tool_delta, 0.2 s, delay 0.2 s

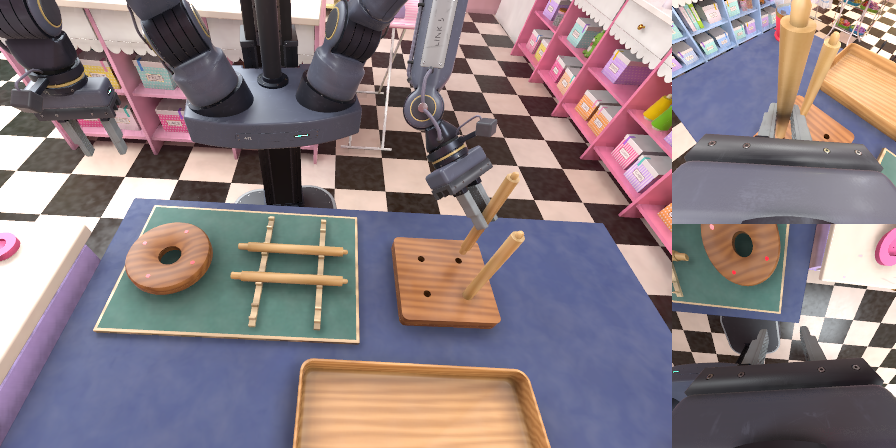R -399 407 477, 0 100 0, -99 0 -17, 45. L 297 439 369, 54 54 -64, -78 4 -63, 18. Camera 610, 5 79 62, 100 -6 0

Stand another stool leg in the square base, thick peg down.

R500500500 L493497507500501495482
